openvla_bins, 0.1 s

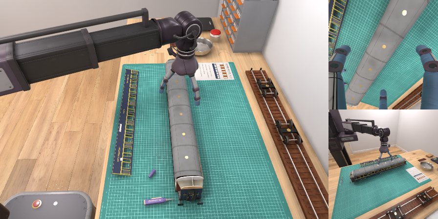R 72 -75 898, 1 69 72, 100 -4 2, 142, tips 0 -81 147, 71 41 147, -71 41 146. Camera 1521, 0 -69 -72

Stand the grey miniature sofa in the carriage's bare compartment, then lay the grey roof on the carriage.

done
